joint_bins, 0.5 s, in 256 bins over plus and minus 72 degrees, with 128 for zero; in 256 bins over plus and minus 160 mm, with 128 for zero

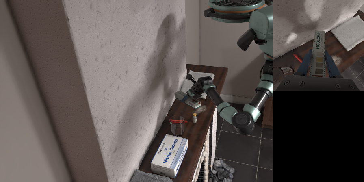R joints -29 60 95 125 127 64 -14, 327 -353 117, 9 -63 -77, -99 -15 0, 41. Torso joints 824. Camera 990 859 1096, -24 -80 -54, -93 36 -12

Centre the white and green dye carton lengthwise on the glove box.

123 131 115 138 141 169 73 124 128
